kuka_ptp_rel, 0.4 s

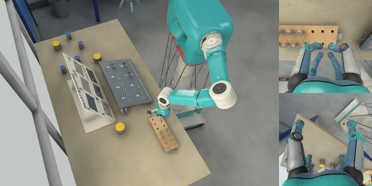R joints 58 101 -57 130 100 -81 -45, 322 -399 215, 0 0 -100, 0 100 0, 126, tips 0 -73 123, 72 0 123, 0 72 123, -72 0 123. L joints 73 92 -101 122 -100 54 12, 341 422 78, 5 0 -100, 82 -57 4, 22, tips 0 18 122, 17 0 123, 0 -18 123, -18 0 123. Torso joints 512. Base. Camera 625 998 1303, -14 -52 -84, -97 26 0

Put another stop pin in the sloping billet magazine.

R: PTP_REL {A1 -0.02, A2 -0.02, A3 -0.02, A4 -0.08, A5 -0.01, A6 0.01, A7 -0.08}
L: PTP_REL {A1 -3.37, A2 4.76, A3 -0.63, A4 -6.59, A5 6.90, A6 -1.99, A7 -15.02}
L: GRIP(21.9)
